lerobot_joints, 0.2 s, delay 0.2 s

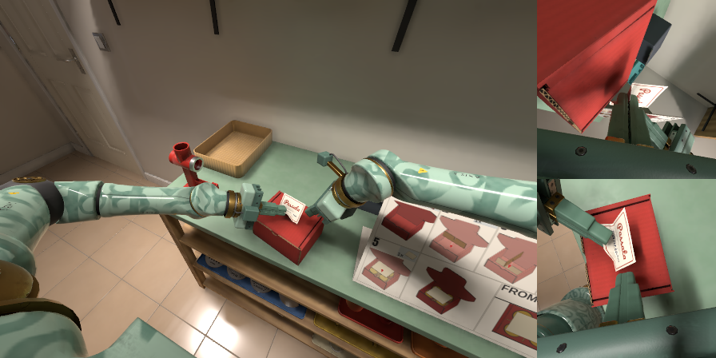R joints 96 13 -104 88 -103 52 -15, 497 83 155, 12 49 -86, 97 -24 0, 0. L joints 50 63 -75 110 -55 8 37, 490 162 124, 53 -77 -36, 44 -11 89, 0. Torso joints 340. Base. Head 25 43. Camera 141 35 582, 67 31 -68, 43 -90 0
{"right_j1.pos": 95.9, "right_j2.pos": 12.7, "right_j3.pos": -104.3, "right_j4.pos": 88.0, "right_j5.pos": -103.4, "right_j6.pos": 52.3, "right_j7.pos": -15.0, "right_grip.pos": 0, "left_j1.pos": 50.1, "left_j2.pos": 62.9, "left_j3.pos": -75.1, "left_j4.pos": 109.6, "left_j5.pos": -54.6, "left_j6.pos": 7.9, "left_j7.pos": 36.9, "left_grip.pos": 0, "t1.pos": 339.6, "forward.pos": 0.0, "left.pos": 0.0, "turn_left.pos": 0.0, "pan.pos": 25.2, "tilt.pos": 42.6}

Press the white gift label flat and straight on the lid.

{"right_j1.pos": 94.7, "right_j2.pos": 6.2, "right_j3.pos": -103.9, "right_j4.pos": 82.1, "right_j5.pos": -103.4, "right_j6.pos": 52.7, "right_j7.pos": -14.8, "right_grip.pos": 0, "left_j1.pos": 47.1, "left_j2.pos": 62.0, "left_j3.pos": -72.7, "left_j4.pos": 108.4, "left_j5.pos": -54.2, "left_j6.pos": 8.0, "left_j7.pos": 34.7, "left_grip.pos": 0, "t1.pos": 339.7, "forward.pos": 0.0, "left.pos": -0.1, "turn_left.pos": 0.0, "pan.pos": 25.2, "tilt.pos": 42.6}
